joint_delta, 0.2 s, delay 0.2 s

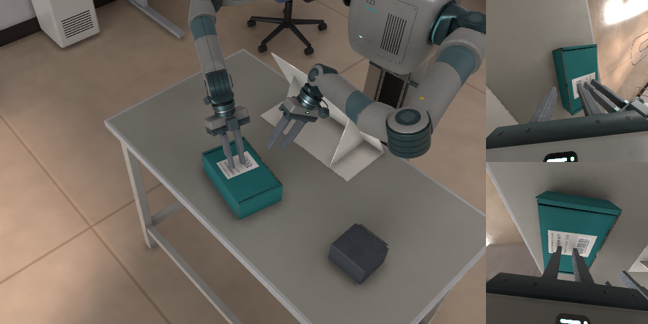R joints 87 38 -104 97 -87 50 -18, 653 -115 99, 12 41 -91, -96 27 -1, 27. L joints 87 15 -104 124 -134 82 10, 541 -51 140, 50 -18 -85, 82 -22 53, 51. Torso joints 764. Base. Camera 1396 642 1285, -48 -47 -75, -71 71 1

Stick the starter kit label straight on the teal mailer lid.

R494509491543464488545500 L535649519520614382364509 B500500500
